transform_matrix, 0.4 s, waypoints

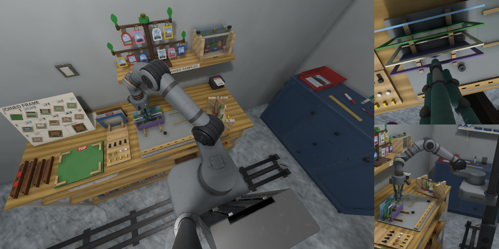R 585 232 154, 0 0 -100, 50 -86 0, 21. Camera 5 145 863, 51 -18 -84, -34 -94 0
matrix: 0.865 0.502 -0.001 0.585 0.502 -0.865 0.003 0.232 0.000 -0.003 -1.000 0.154; gripper: 0.021

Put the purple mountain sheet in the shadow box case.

matrix: 0.865 0.501 -0.001 0.586 0.501 -0.865 0.003 0.232 0.001 -0.003 -1.000 0.121
